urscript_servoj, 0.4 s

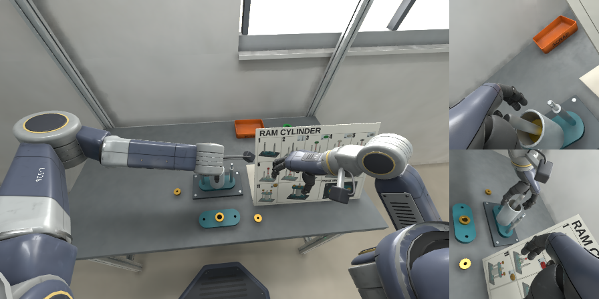R joints 87 52 -72 129 76 -90 -14, 347 -222 192, 0 0 -100, 71 71 0, 76, tips 15 1 125, 24 92 125, 7 92 125, -10 41 66, -21 39 59. L joints 14 87 -104 104 46 -81 98, 457 -7 128, 0 0 -100, -100 0 0, 76, tips 15 -1 124, 24 -92 125, 6 -92 126, -10 -41 66, -21 -39 60. Torso joints 589. Base. Head -5 50. Camera 110 -8 646, 64 -5 -77, -9 -100 0
servoj([1.5203, 0.9029, -1.2574, 2.2600, 1.3300, -1.5637, -0.2369]) # right
rq_move(54) # right
set_thumb([0.015, 0.001, 0.125]) # right
set_index([0.024, 0.092, 0.125]) # right
set_middle([0.007, 0.092, 0.125]) # right
set_ring([-0.010, 0.041, 0.066]) # right
set_little([-0.021, 0.039, 0.059]) # right
servoj([0.2465, 1.5186, -1.8078, 1.8142, 0.8057, -1.4072, 1.7131]) # left
rq_move(52) # left
set_thumb([0.015, -0.001, 0.124]) # left
set_index([0.024, -0.092, 0.125]) # left
set_middle([0.006, -0.092, 0.126]) # left
set_ring([-0.010, -0.041, 0.066]) # left
set_little([-0.021, -0.039, 0.060]) # left
set_torso([0.589])
set_base([0.000, 0.000, 0.0000])
set_head([-0.0857, 0.8716])

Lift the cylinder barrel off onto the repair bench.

servoj([1.5197, 0.9033, -1.2566, 2.2595, 1.3306, -1.5639, -0.2368]) # right
rq_move(53) # right
set_index([0.024, 0.093, 0.125]) # right
servoj([0.2390, 1.4956, -1.8354, 1.8051, 0.7691, -1.3994, 1.7395]) # left
set_ring([-0.010, -0.041, 0.065]) # left
set_little([-0.021, -0.039, 0.059]) # left
